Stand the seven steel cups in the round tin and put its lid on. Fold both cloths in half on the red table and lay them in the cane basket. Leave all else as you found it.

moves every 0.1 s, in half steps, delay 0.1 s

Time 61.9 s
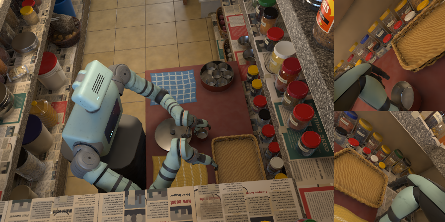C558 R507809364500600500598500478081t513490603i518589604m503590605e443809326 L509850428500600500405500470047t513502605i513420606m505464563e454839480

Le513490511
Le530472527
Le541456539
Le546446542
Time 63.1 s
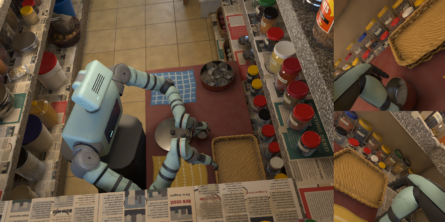C558 R507809364500600500598500478081t513490603i518589604m503590605e443809326 L508857428500600501405500470054t513506605i513415605m505464563e462829490

hold
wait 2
Lt500495500i500504500
Lt500490500i500509500
Lt500489500i500509500
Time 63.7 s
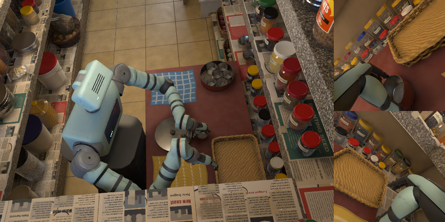C558 R507809364500600500598500478081t513490603i518589604m503590605e443809326 L508859428500600500405500470052t513505605i513417606m505464563e461830490

Lt500491500
Lt500492500i500506499
Lt500499500i500499500
Lt500496500i500504500m500500498
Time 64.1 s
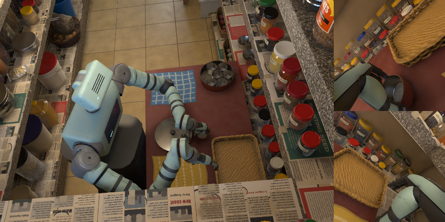C558 R507809364500600500598500478081t513490603i518589604m503590605e443809326 L508859428500600500405500470038t513495605i513425606m505464563e461830490

Lt501492500i501508501m500500497
L498480499
L498452500t501490500i501510500m500500497e511490495
L500426508498498500500t500490500m500500497e514488492
